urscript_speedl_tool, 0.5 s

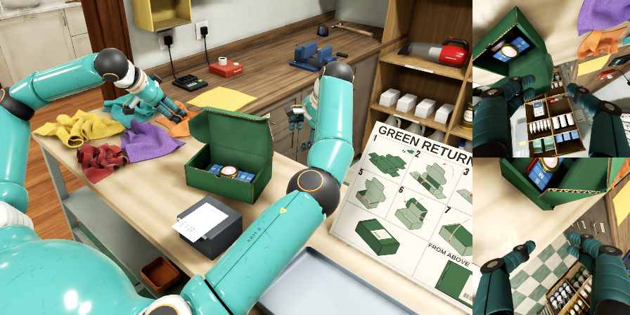R 164 519 887, -21 88 43, -23 -47 85, 50, tips 0 -34 145, 12 33 146, -12 33 147. L -179 455 939, 44 72 53, -55 -26 80, 50, tips 0 34 146, 12 -33 147, -12 -33 146. Base. Camera 1555, -1 55 83, 100 2 0

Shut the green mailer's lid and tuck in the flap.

speedl(in_tool([0.000, 0.000, 0.000, 0.00, 0.00, 0.00]), a=5) # right
rq_move(154) # right
set_thumb([0.000, 0.000, 0.000]) # right
set_index([0.000, 0.000, 0.000]) # right
set_middle([0.000, 0.000, 0.000]) # right
speedl(in_tool([0.012, 0.124, 0.087, 0.35, 0.44, -1.81]), a=5) # left
rq_move(155) # left
set_thumb([0.000, 0.000, 0.000]) # left
set_index([0.000, 0.000, 0.000]) # left
set_middle([0.000, 0.000, 0.000]) # left
set_base([0.000, 0.000, 0.000])
